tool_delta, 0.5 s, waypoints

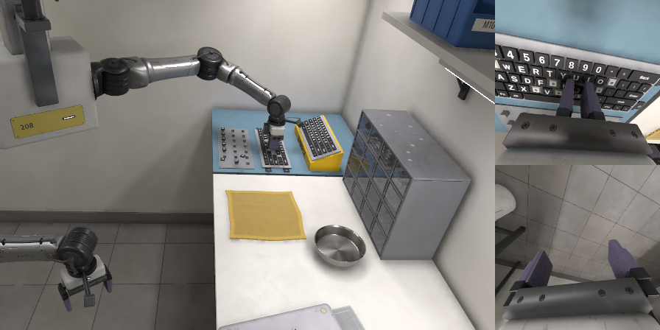R -341 896 672, 0 100 0, -79 0 -61, 94. L 180 811 1374, 0 100 0, 9 0 -100, 15. Camera 1591, 5 55 83, 100 -9 0

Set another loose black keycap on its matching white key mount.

R500500500 L499500505500500500515
